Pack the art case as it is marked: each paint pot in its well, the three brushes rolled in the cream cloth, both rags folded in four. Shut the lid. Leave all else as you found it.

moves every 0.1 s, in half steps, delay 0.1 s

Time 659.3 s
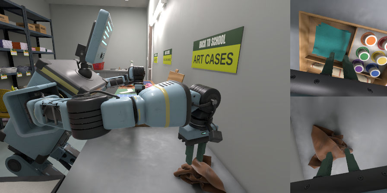C513 R540581358498600505407500464032e466534337 L491573498501599486493514599022e464542575

hold
R500500500
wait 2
R500502500
R499506499
R499510499499500501500
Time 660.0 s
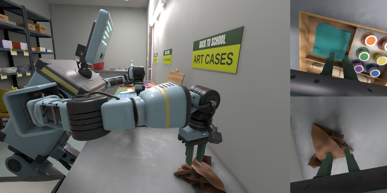C513 R540582358499600505407501463032e466534337 L491573498502599486493514599022e464542575

R499512499
R499514501
R499514499
R499514499
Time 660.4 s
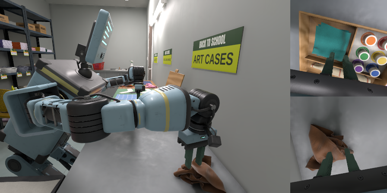C513 R540585358498600505407500463032e466535337 L491573498502599486493514599022e464542575

R497514500
R497510500
R499506499
R500504500
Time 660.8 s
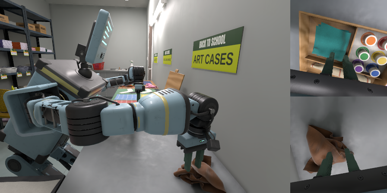C513 R539587358498600505407500463032e466537336 L491573498502599486493514599022e464542575

hold
hold
hold
R500500500500498500490
hold
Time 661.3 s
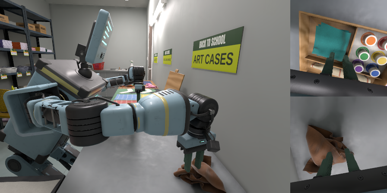C513 R539588358498600505407500463032e466537336 L491573498502599486493514599022e464542575

hold
hold
R500500500500502500491
hold
